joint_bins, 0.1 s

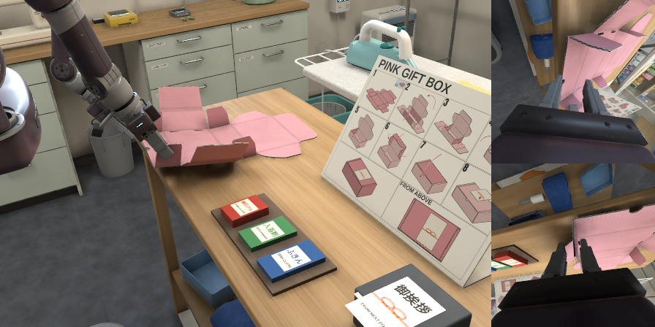R joints -38 2 92 63 -82 19 123, 393 -19 82, 45 -7 -89, 13 99 -1, 28. L joints 11 25 63 105 -38 -52 -79, 377 139 85, 55 -39 -74, 78 -8 62, 40. Torso joints 785. Base. Camera 122 -992 596, 39 78 -50, 87 -48 -7

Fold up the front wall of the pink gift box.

129 132 127 125 127 127 129 1 128 128 126 131 128 127 128 109 127 128 128 128
